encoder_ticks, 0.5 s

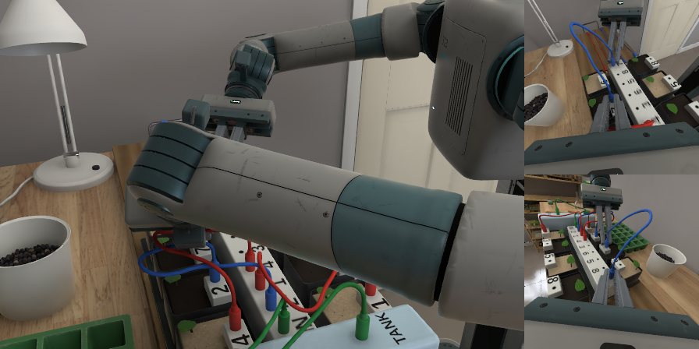R joints 75 25 -78 118 -123 45 26, 555 159 135, 26 83 -49, 96 -30 0, 12. L joints 95 69 -93 100 -48 68 -64, 569 302 140, 4 -71 -70, -100 -5 -1, 11. Torso joints 694. Base. Camera 499 879 520, -3 -89 -46, -100 3 -1
2901,2328,1165,3396,650,2558,2346,12,3131,2837,990,3190,1498,2818,1317,11,694,0,0,2048

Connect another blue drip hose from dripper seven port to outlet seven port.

2896,2326,1159,3389,651,2557,2340,0,3122,2835,986,3187,1494,2813,1314,0,693,0,0,2048
